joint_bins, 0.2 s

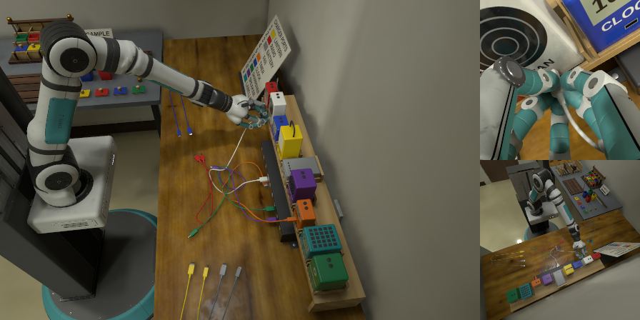R joints -26 22 114 66 -23 130, 701 208 102, 84 0 -54, -54 0 -84, 4, tips 0 -15 142, 11 -2 147, 6 6 145, -5 6 146, -11 -1 147. Torso joints 470. Base. Camera 507 -609 906, 9 62 -78, 99 -13 1

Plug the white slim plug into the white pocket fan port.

128 127 129 128 128 129 21 128 128 128 128 128 128 128 128 128 128 128 128 128 128 128 128 128 128 128
